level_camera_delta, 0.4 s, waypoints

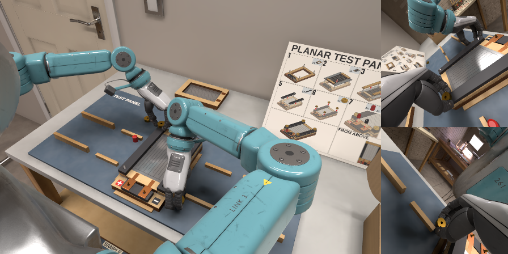R -28 588 383, 0 100 0, -31 0 -95, 17, tips 15 32 124, 24 65 125, 6 63 125. L -90 546 620, 0 100 0, -94 0 35, 16, tips 15 -31 124, 24 -61 125, 7 -64 125. Base. Camera 614, 0 67 74, 100 0 0

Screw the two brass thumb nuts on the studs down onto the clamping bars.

R496451502499506500485t501509498i499494499m500496499 L501500501500500500485t499488496i499505498m500506498 B500500500
